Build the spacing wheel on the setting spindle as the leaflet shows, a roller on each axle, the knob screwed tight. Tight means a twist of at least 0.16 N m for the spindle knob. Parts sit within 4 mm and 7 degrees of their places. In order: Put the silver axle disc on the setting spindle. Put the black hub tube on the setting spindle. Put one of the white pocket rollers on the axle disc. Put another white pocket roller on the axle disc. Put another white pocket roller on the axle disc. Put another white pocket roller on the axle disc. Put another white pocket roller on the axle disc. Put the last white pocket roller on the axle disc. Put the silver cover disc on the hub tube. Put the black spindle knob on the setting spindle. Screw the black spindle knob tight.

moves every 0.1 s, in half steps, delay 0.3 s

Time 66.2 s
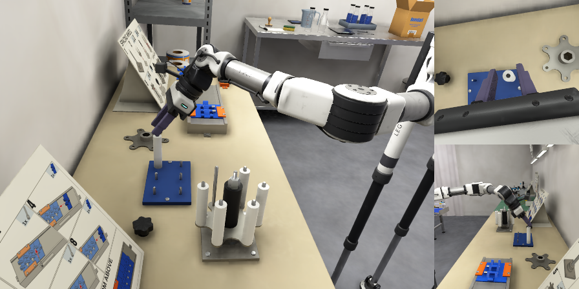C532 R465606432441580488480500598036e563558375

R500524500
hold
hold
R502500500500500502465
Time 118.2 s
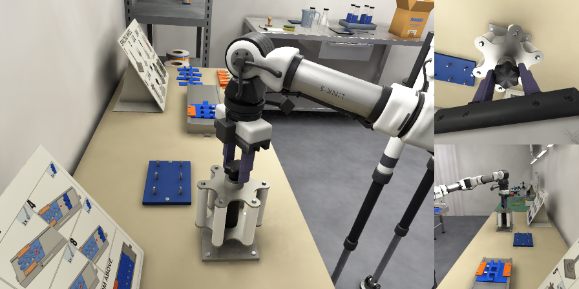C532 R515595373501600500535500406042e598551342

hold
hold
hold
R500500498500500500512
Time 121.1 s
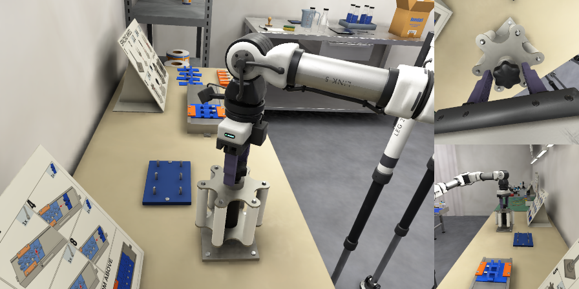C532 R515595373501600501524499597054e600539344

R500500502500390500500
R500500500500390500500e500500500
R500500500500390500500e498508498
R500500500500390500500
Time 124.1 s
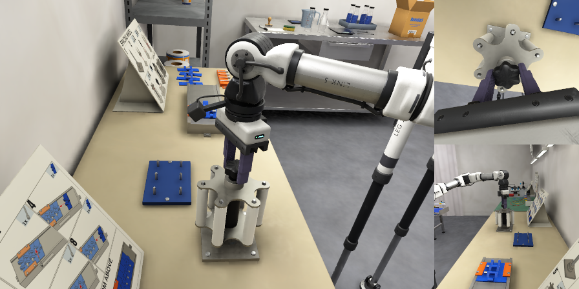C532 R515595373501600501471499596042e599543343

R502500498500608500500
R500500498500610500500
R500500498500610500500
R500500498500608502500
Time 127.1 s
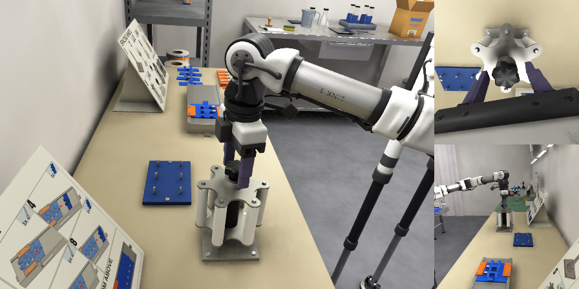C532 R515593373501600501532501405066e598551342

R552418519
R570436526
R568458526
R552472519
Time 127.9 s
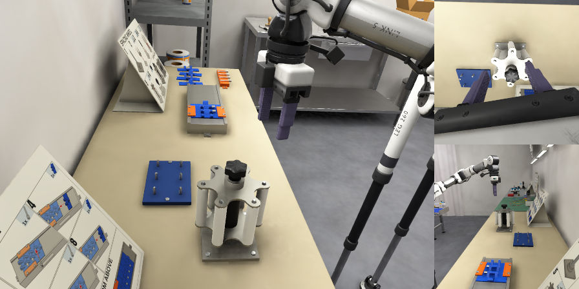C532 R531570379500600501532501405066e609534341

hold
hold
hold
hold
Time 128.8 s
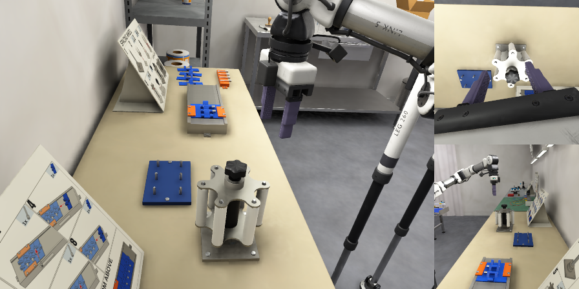C532 R531570379501600501533501405066e609534341

done
